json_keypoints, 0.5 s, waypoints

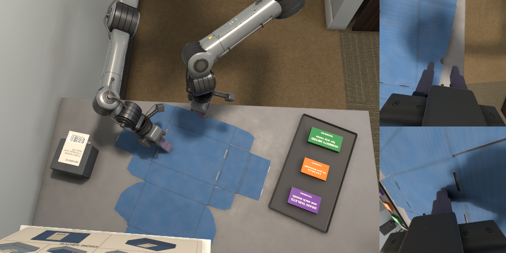R 721 -79 816, 22 54 -81, -29 -76 -58, 0. L 583 34 873, 0 0 -100, -98 21 0, 34. Base. Camera 1014 114 1903, -33 -11 -94, -16 99 -6
{"right": {"points": [695.4, -143.9, 913.2, 724.3, -71.4, 821.5, 718.6, -86.6, 809.9]}, "left": {"points": [582.6, 33.4, 992.9, 556.5, 39.4, 872.8, 609.7, 28.0, 873.0]}, "base": [0.0, 0.0, 0.000]}

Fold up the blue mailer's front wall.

{"right": {"points": [691.3, -141.1, 901.2, 718.9, -69.3, 808.6, 713.0, -84.6, 797.1]}, "left": {"points": [553.2, 17.7, 956.3, 543.5, 20.0, 836.4, 563.0, 15.6, 836.3]}, "base": [0.1, 0.1, 0.001]}
